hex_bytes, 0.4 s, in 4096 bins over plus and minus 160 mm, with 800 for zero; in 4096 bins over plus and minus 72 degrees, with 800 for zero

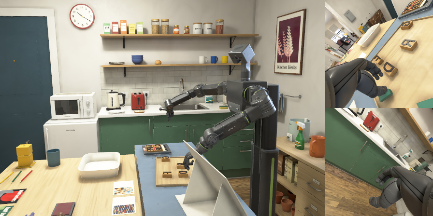R 52 516 2433, 2 99 14, 11 -14 98, 38, tips 13 14 104, 20 64 105, 5 64 105, -9 34 55, -18 33 50. L 145 542 1339, 0 100 0, 98 0 -21, 24, tips 13 -21 105, 20 -57 106, 5 -57 105, -8 -34 55, -18 -33 50. Base. Camera 610, 0 16 99, 100 1 0

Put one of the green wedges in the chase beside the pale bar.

7FF7FC7FC80080080086B80080080080080080080080080080080080080080080078884681280080180AB38800800800800800800800800800800800800800800800800800800
